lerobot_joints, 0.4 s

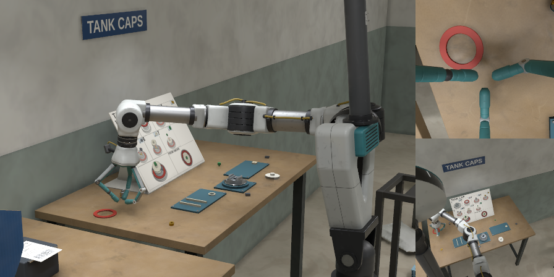R joints 91 5 -76 46 -106 90 -12, 723 58 17, 10 4 -99, -62 -78 -9, 22, tips 0 -17 168, 15 9 168, -15 9 168. Torso joints 271. Base. Camera -437 1571 731, 48 -84 -25, -87 -49 0
{"j1.pos": 90.9, "j2.pos": 4.7, "j3.pos": -75.7, "j4.pos": 45.7, "j5.pos": -106.0, "j6.pos": 90.2, "j7.pos": -12.3, "grip.pos": 13, "thumb_x.pos": 0.0, "thumb_y.pos": -17.0, "thumb_z.pos": 167.6, "index_x.pos": 15.4, "index_y.pos": 8.9, "index_z.pos": 167.7, "middle_x.pos": -15.4, "middle_y.pos": 8.9, "middle_z.pos": 167.7, "t1.pos": 270.9, "forward.pos": 0.0, "left.pos": 0.0, "turn_left.pos": 0.0}

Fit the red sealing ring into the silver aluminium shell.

{"j1.pos": 90.8, "j2.pos": -4.0, "j3.pos": -75.4, "j4.pos": 27.5, "j5.pos": -105.9, "j6.pos": 91.4, "j7.pos": -5.2, "grip.pos": 13, "thumb_x.pos": 0.0, "thumb_y.pos": -17.4, "thumb_z.pos": 167.6, "index_x.pos": 15.9, "index_y.pos": 9.3, "index_z.pos": 167.7, "middle_x.pos": -15.9, "middle_y.pos": 9.3, "middle_z.pos": 167.7, "t1.pos": 270.9, "forward.pos": 0.0, "left.pos": 0.0, "turn_left.pos": 0.0}
